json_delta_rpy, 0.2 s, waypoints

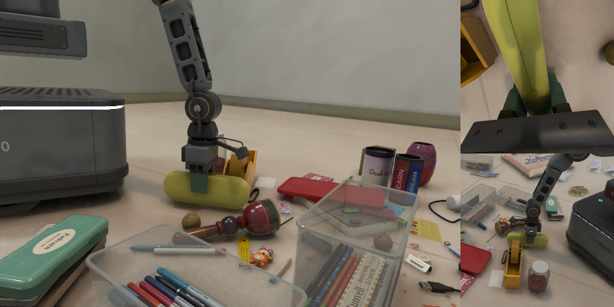R 402 -298 55, 0 0 -100, -64 -77 0, 33. Camera 129 -930 311, 47 85 -25, 88 -47 5

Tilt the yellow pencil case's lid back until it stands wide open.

{"arm": {"position": {"x": -9.1, "y": -7.0, "z": -11.1}, "rotation": {"roll": -0.3, "pitch": 0.1, "yaw": 0.6}, "grip": 0.29}}
